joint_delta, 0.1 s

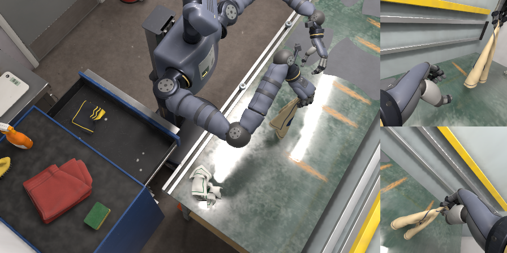R joints 97 10 -68 97 56 -109 72, 530 27 393, 8 -8 -99, 100 2 8, 0, tips 14 53 119, 24 53 125, 3 58 125, -12 51 122, -28 53 109. L joints 46 80 -48 104 125 -44 -2, 504 285 246, -10 -66 -74, -95 28 -13, 46, tips 15 -16 125, 21 -77 126, 4 -78 125, -13 -78 122, -27 -80 110. Torso joints 712. Base. Camera 485 -710 1581, -21 32 -92, 86 52 -2

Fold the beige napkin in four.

R527490471487513492498500t507524482i496482490m502487494r500500500l500501500 L453529485530526595516501t500500500i500500500m500501500r500500500l500500500 B500500500
